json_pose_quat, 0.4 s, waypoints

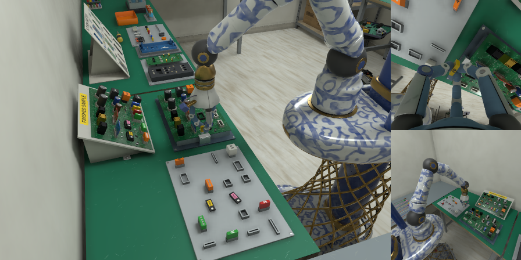R 507 25 101, 1 2 -100, 16 -99 -2, 4, tips 0 -13 146, 5 7 144, -7 7 144. Base. Camera 632 792 697, -10 -78 -62, -99 14 -2
{"arm": {"position": [0.507, 0.025, 0.101], "rotation": [0.011, -0.997, -0.080, -0.003], "gripper": 0.004, "thumb": [0.000, -0.013, 0.146], "index": [0.005, 0.007, 0.144], "middle": [-0.007, 0.007, 0.144]}, "base": [0.000, 0.000, 0.000]}

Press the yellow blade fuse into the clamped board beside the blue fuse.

{"arm": {"position": [0.491, -0.081, 0.102], "rotation": [0.012, -0.997, -0.080, 0.001], "gripper": 0.009, "thumb": [0.000, 0.008, 0.134], "index": [-0.014, -0.008, 0.128], "middle": [0.012, -0.007, 0.129]}}
